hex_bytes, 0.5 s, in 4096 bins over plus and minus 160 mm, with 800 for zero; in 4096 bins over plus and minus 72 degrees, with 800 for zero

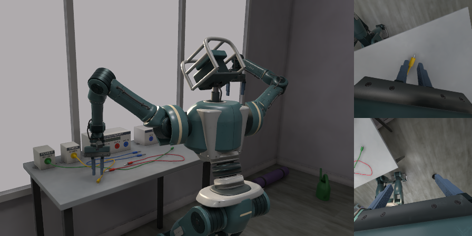R 367 197 1689, 0 100 0, 86 0 50, 110. L -352 515 1174, 4 97 -23, -99 0 -15, 24. Base. Camera 562, 0 21 98, 100 -2 0

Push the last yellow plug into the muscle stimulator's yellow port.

8008008008008008000007AD7F093E800800800C93800800800
